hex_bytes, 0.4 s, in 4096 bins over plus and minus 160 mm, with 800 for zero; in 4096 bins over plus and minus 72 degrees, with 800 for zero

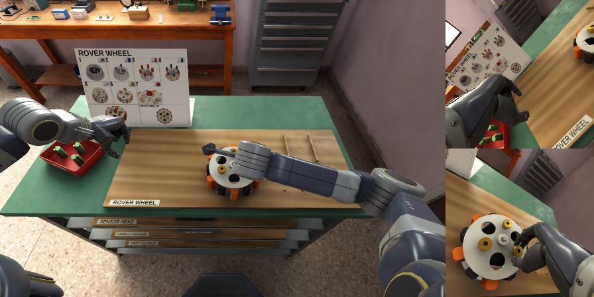R 75 541 344, 0 100 0, 30 0 96, 22, tips 15 27 124, 24 64 125, 6 65 125, -10 43 56, -22 42 51. L -293 465 366, 0 100 0, -27 0 -96, 23, tips 15 -20 125, 15 -73 126, 7 -44 74, -10 -40 66, -21 -39 60. Base. Head 0 52. Camera 638, 0 79 61, 100 0 0

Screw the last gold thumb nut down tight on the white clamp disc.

7FB7F480E80E8002E3B4A8067E98037FA82B8007FE8117FF8037FA8127FB7F380D80B7FF7FC800800800C20800800800800800800800800800800800800800800800800800800800800
